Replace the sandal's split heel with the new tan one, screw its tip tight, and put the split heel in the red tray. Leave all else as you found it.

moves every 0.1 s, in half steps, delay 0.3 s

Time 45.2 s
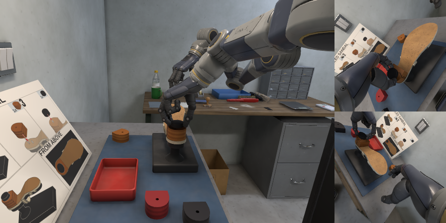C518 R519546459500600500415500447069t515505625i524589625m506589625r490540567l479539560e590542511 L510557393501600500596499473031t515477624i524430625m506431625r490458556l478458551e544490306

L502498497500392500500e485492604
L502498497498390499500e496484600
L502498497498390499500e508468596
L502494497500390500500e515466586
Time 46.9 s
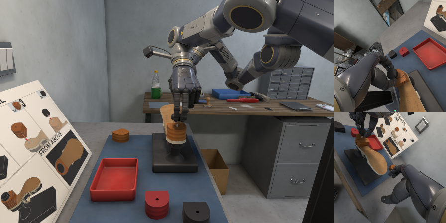C518 R519546459500600500415500447069t515505625i524589625m506589625r490540567l479539560e590541511 L510552393500600499490501599031t515477624i524431625m506431625r490458556l478458551e540482354

R497498466500506500500 L521494425500516500500e502482418
R494498442502512501500 L523492408500518500500e503492399
R491498423502516501500 L525492402501520498500e508498391
R490500410500518500500 L526492401501522498500e514506390
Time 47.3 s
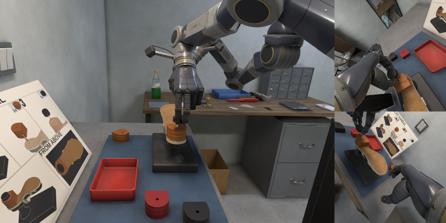C518 R519547457500600499415500448069t515505625i524589625m506589625r490540567l479539560e588541511 L512551384500600499497501600031t515477624i524431625m506431625r490458556l478458551e540478342

R489500404500520500500 L526492401500522500500e521514390
R489500401500520500500 L525492402500520500500e532518393
R488500399500520500500 L525494402498520499500e538530390
R488498399500522500500 L528494402498522499500e546546390
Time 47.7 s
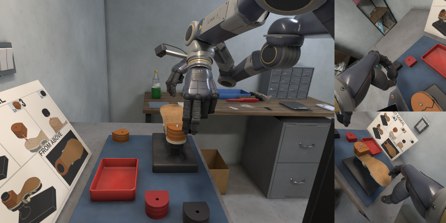C518 R517547440500600500409500459069t515505625i524589625m506589625r490540567l479539560e571535507 L517550363500600500513500599031t515477624i524431625m506431625r490458556l478458551e543479317

R489498401500522500500 L526492401500522500500e558556389
R489500401499520502500 L526492401500520500500e572556394
R489500404499520502500 L526492404499520502500e584552405
R492502418500520500500 L525494410499518502500t500486497m501505498r500499500e593536421
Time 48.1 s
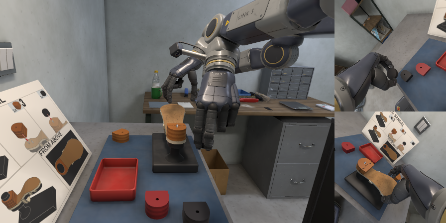C518 R514547421501600500404501472069t515505625i524589625m506589625r490540567l479539560e553529498 L522549345500600500527500596031t515477624i524431625m506431625r490458556l478458551e550485298

R495504435500516500500 L522494420498516499500
R498514462499512502500 L517494441498514499500
R499522484499508502500 L511494464499508502500
R500516497 L508496486499504502500
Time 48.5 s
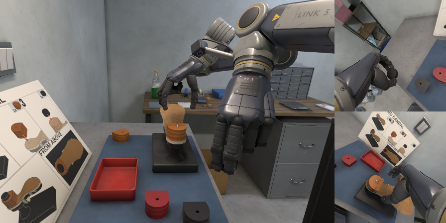C518 R511547400501600500401501487069t515505625i524589625m506589625r490540567l479539560e536523478 L527547323500600501542499591031t515477624i524431625m506431625r490457556l478458551e569495277

L503498500
hold
hold
hold
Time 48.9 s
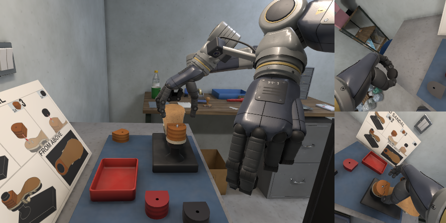C518 R510551394500600500400500494069t515505625i524589625m506589625r490540567l479539560e533524471 L529546314500600500548500588031t514477624i524431625m507431625r490457556l478458551e582496270

Lt503486497
hold
R504498505 L502498504
hold
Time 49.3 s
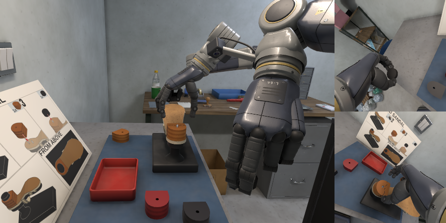C518 R510551394500600500400500493069t515505625i524589625m506589625r490540567l479539560e534524471 L529546314500600500548500588031t514477624i524431625m507431625r490457556l478458551e582496271

hold
R502500501
hold
hold
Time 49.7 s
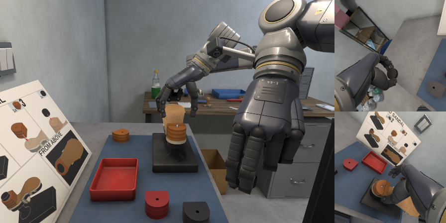C518 R510551394500600500400500493069t515505625i524589625m506589625r490540567l479539560e534524471 L529546314500600500548500588031t515477624i524431625m507431625r490457556l478458551e582496271

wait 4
R503512502500496500500
R502528504500494500500
R502540504500494500500
R502546504500494500500t500502500i500496500m500496500
R502540504t500510500i500488500m500488500
R502528501i500488500m500488500
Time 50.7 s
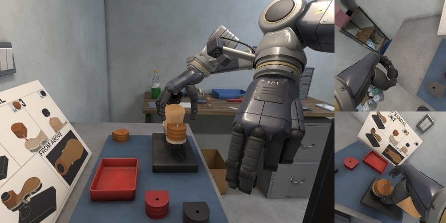C518 R510554395500600500400500491069t515505625i524589625m506589625r490540567l479539560e535526472 L529546314500600500548500588031t515477624i524431625m507431625r490457556l478458551e582496271

R502512501t500510500i500489500m500489500
Rt500498500i500499500m500499500
R503500502t500507499i499497499m500496498r500500498l500500499
Rt501516498i499493499m500493498r500500497l500500497
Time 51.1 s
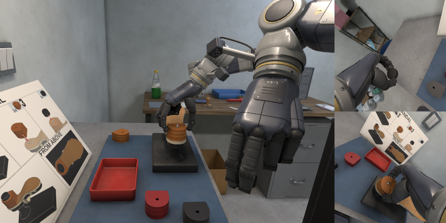C518 R510563395500600500401500488052t515512625i524579626m506579626r490540567l479539560e537531474 L529546314500600500548500588031t515477624i524431625m507431625r490457556l478458551e582496271

Rt501522496i499490498m500490497l501500497
Rt501520497i499490499r500500497
Rt501522496i499487498m500487497r500500497l501501497
Rr500500497
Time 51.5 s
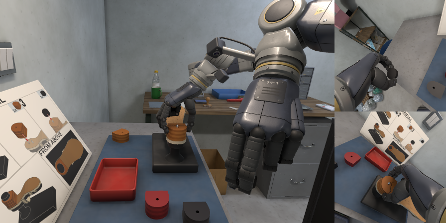C518 R510563395500600500401500488051t515513625i524578625m506579625r490540564l478539558e537531474 L529546314500600500548500588031t515477624i524431625m507431625r490457556l478458551e582496271

Rr500500497l500500498
R502498501r500500497l500500498
R502488501
R503476502r500501498l500501498e494484498
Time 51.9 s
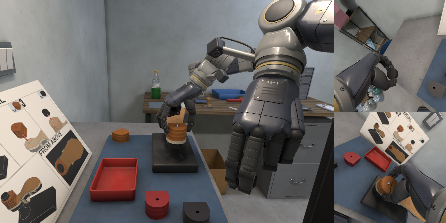C518 R510563395500600500401500488050t516513624i524578625m506578625r490540561l479540555e537531474 L529546314500600500548500588031t515477624i524431625m507431625r490457556l478458551e582496271

R504462501e490474498
R503452500
R504452501r499501499l500501499
R503462502
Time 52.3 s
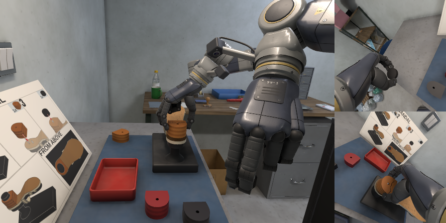C518 R510559395500600500401500488050t516513624i524578625m506578625r491540558l479540552e537530474 L529546314500600500548500588031t515477624i524431625m507431625r490457556l478458551e582496271

R503478502
R502492501r500501499
hold
hold
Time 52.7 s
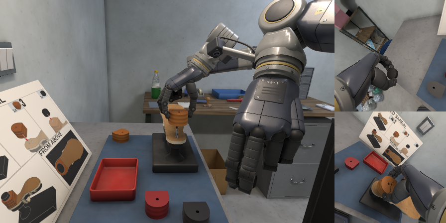C518 R510551395500600500401500488050t515513624i524577625m506578625r490541557l478542551e535525473 L529546314500600500548500588031t515477624i524431625m507431625r490457556l478458551e582496271

hold
Lt501485497m500505499
R498496499500496500500
R491490496500492500500
R470490486499486502500
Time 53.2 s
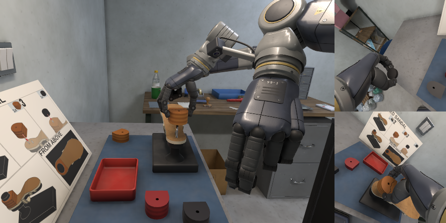C518 R510550395500600500401500488050t515513624i524577625m506578625r490542556l478542551e534524473 L529546314500600500548500588031t515477624i524431625m507431625r490457556l478458551e582496271

R445500471499476502500e498496496 Lt501491498i499505499m500504499
R426506460500468500500e494494488
R415508454500464500500e491496479
R413510456497464500500
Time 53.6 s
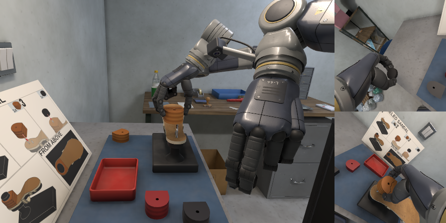C518 R505549392500600500402500480050t515513624i524577625m506578625r490542556l478542551e534524472 L529546314500600500548500588030t515476624i524431625m507431625r490457556l478458551e582496271

R420512458499464502500
R426526463499464502500
R434546466499464502500
R446564472498464503500
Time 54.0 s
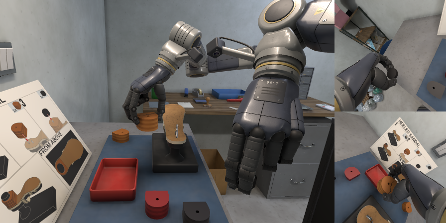C518 R486552382501600501411501455050t515513624i524577625m506578625r490542556l478542551e532523468 L529546314500600500548500588031t515476624i524431625m507430625r490457556l478458551e582496271

R461572480498466503500e501528474
R474568489499470502500
R485560494499476502500
R495550497497484500500
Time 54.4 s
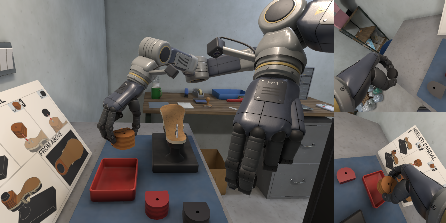C518 R473563375501600501426501432050t515513624i524577625m506578625r490542556l478542551e531527460 L529546314500600500548500588031t515476624i524431625m507430625r490457556l478458551e582496271

R498540499497488500500
R500526500499490502500
R503512502
hold
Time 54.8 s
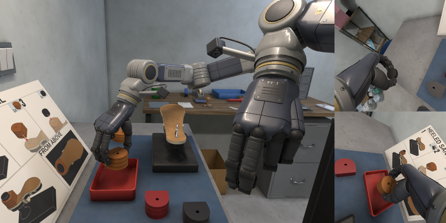C518 R469576373500600500438500421050t515513624i524577625m506578625r490542556l478542551e532532456 L529546314500600500548500588031t515476624i524431625m507430625r490457556l478458551e582496271

hold
hold
R502512501
R503526502
R503536502
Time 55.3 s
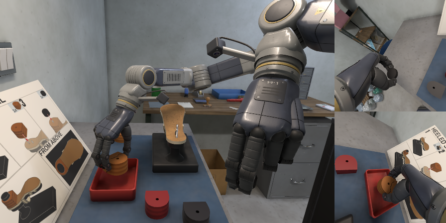C518 R469578373500600500441500419050t515513624i524577625m506578625r490542556l478542551e533534456 L529546314500600500548500588031t515476624i524431625m507430625r490457556l478458551e582496271

R502540504
R503532502e502508497
R503520502t500517498i499491499m500491498r500501499
R500508503500500500500t500506500i500497500m500497500r500501500
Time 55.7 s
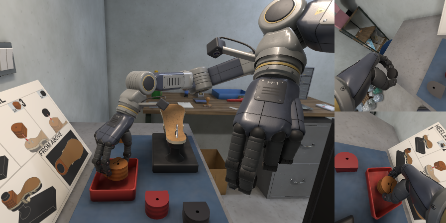C518 R469584373500600500441500419050t515513624i524577625m506578625r490542556l478542551e534537455 L529546314500600500548500588031t515476624i524431625m507430625r490457556l478458551e582496271

Rt500499500i500501500m500501500r500499500
Rt500498500i500502500m500502500r500499500
Rt500497500i500503500m500503500
Rt500496500i500504500m500504500
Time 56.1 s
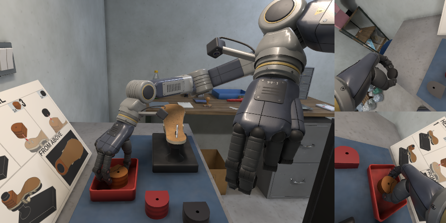C518 R469589373500600500441500419051t515512625i524578625m506578625r490543556l478542551e534538455 L529546314500600500548500588031t515476624i524431625m507430625r490457556l478458551e582496271

Rt500496500i500506500m500505500r500499502l500499501
Rt500498500m500504500r500499506l501498505
R503494502t500498500i500505500m500505500r500499505l500499504
R502484501t500496500i500505500m500506500l500499503
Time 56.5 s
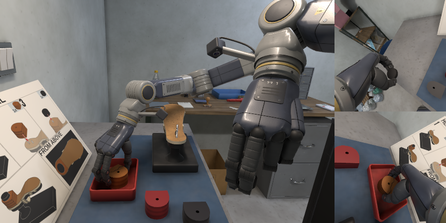C518 R469589373500600500441500419057t515509625i524581625m506582625r490542556l478542551e534539455 L529547314500600500548500588031t515476624i524431625m507430625r490457556l478458551e582496271

R501468506r500500502l500500502
R501452520t500498500m500502500r500500502
R496444541r500500502l500500502
R492456567r500500502
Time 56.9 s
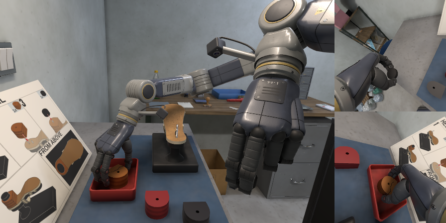C518 R469587373500600500441500419069t515505625i524589625m507589625r490540562l478540556e534537455 L529546314500600500548500588031t515476624i524431625m507430625r490457556l478458551e582496271

R490478591500498500500r500500502l500500502e512496555
R488492600r500500502e517500556
R488494600l501500501
R490496598l501499501
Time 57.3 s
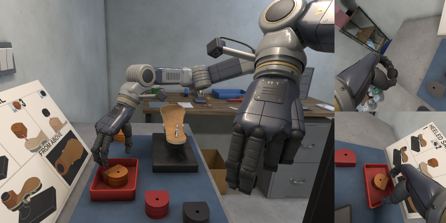C518 R468577384500600500441500419072t515503625i524590625m507590625r490540564l478540558e535535465 L529546314500600500548500588031t515476624i524431625m507430625r490457556l478458551e582496271

R490496598500498500500
R487494598e516498536
R487494598e515492535
R488494600e514492532
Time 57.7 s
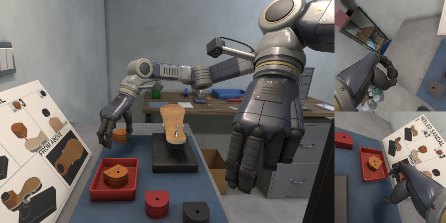C518 R465576406500600500442500419072t515503625i524590625m507590625r490540566l479539560e540537476 L529546314500600500548500588031t515476624i524431625m507430625r490457556l478458551e582496271

R488494597500498500500e512492525
R489496588
R491500575
R494508550
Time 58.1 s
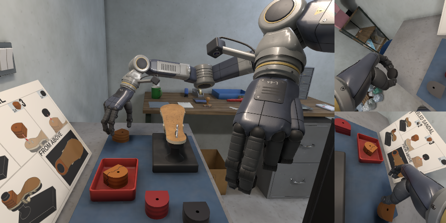C518 R462575425500600500442500418072t515503625i524590625m507590625r490540566l479539560e543536482 L529546314500600500548500588031t515476624i524431625m507430625r490457556l478458551e582496271

R499516526
R501514508
hold
R503498500
